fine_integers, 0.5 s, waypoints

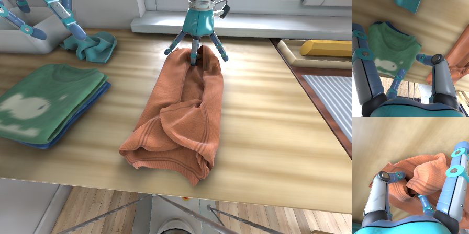R 528 -58 13, -2 0 -100, -98 22 2, 32, tips 0 -23 122, 94 0 110, 0 22 122, -91 0 113. L 409 220 144, -1 0 -100, 82 -58 -1, 36, tips 0 25 123, 96 0 109, 0 -24 123, -93 0 111. Base. Head 0 56. Camera 148 0 240, 56 0 -83, 0 -100 0
52811,-5816,1285,19528,-24387,-265,3158,0,-2300,12233,9442,0,11007,0,2198,12250,-9089,0,11312,40907,22046,14393,-27796,-14438,151,3579,0,2479,12303,9608,0,10857,0,-2440,12324,-9326,0,11117,0,0,0,16,9768

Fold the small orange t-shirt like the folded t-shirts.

52467,-5781,823,19521,-24351,-310,0,0,285,10975,8452,0,11716,0,-1269,10326,-8593,0,11697,40945,22051,14386,-27794,-14438,155,3571,0,2487,12302,9627,0,10839,0,-2452,12319,-9640,0,10812,1,0,0,16,9764
